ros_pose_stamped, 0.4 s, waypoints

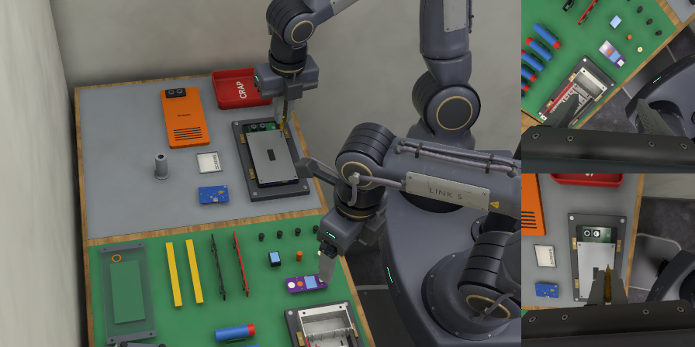R 377 -189 102, 0 0 -100, -96 -29 0, 7. L 311 180 156, 0 0 -100, -68 -73 0, 88. Base. Camera 512 827 1069, -7 -67 -74, -100 5 4
right_pose: {position: {x: 0.3773, y: -0.1889, z: 0.1021}, orientation: {x: -0.804, y: 0.594, z: 0.002, w: 0.001}}
right_gripper: {position: 0.0072}
left_pose: {position: {x: 0.3105, y: 0.1801, z: 0.1558}, orientation: {x: -0.930, y: 0.367, z: 0.000, w: 0.001}}
left_gripper: {position: 0.0880}
base: {forward: 0.0000, left: 0.0000, turn_left: 0.000}

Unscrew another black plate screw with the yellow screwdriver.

right_pose: {position: {x: 0.3804, y: -0.2071, z: 0.0981}, orientation: {x: -0.463, y: 0.886, z: 0.003, w: 0.001}}
right_gripper: {position: 0.0044}
left_pose: {position: {x: 0.3104, y: 0.1801, z: 0.1558}, orientation: {x: -0.930, y: 0.367, z: 0.000, w: 0.001}}
